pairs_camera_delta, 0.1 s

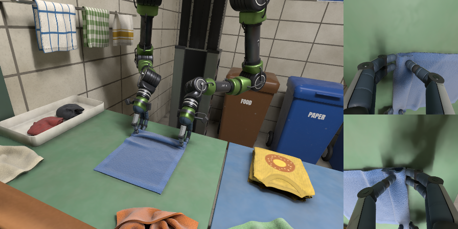R -148 67 884, -13 94 32, 35 -26 90, 19, tips 0 -19 146, 12 18 147, -12 18 147. L 48 113 823, -13 94 31, -35 25 -90, 20, tips 0 19 146, 12 -18 147, -12 -18 147. Base. Camera 1273, 8 -90 -43

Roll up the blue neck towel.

R: position x=-1 y=+0 z=-4 rotation rx=+1.9 ry=+0.4 rz=-0.5 grip=-10 thumb thumb_x=+0 thumb_y=+5 thumb_z=+0 index index_x=+0 index_y=-6 index_z=+0 middle middle_x=+0 middle_y=-6 middle_z=+0 | L: position x=-1 y=+1 z=-4 rotation rx=+2.2 ry=+0.6 rz=-1.0 grip=-9 thumb thumb_x=+0 thumb_y=-5 thumb_z=+0 index index_x=+0 index_y=+5 index_z=+0 middle middle_x=+0 middle_y=+6 middle_z=+0 | base forward=+0 left=+0 turn_left=+0.0
